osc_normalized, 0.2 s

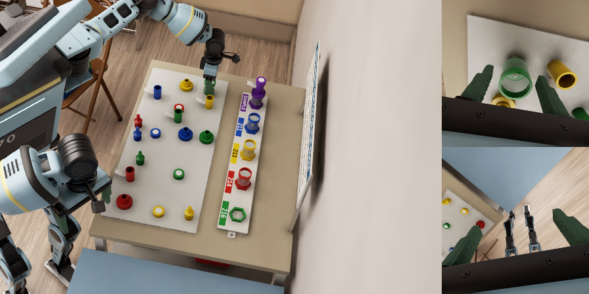R 495 -62 426, 0 0 -100, 0 -100 0, 110. L 144 775 57, 0 0 -100, 54 -84 0, 66. Base. Camera 1117 -453 1534, -38 53 -76, 73 68 11

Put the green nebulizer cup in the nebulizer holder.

[0.000, 0.000, 0.000, 0.000, 0.000, 0.000, -1.00, -0.003, -0.004, -0.003, 0.000, 0.000, 0.000, 0.21, 0.000, 0.000, 0.000]
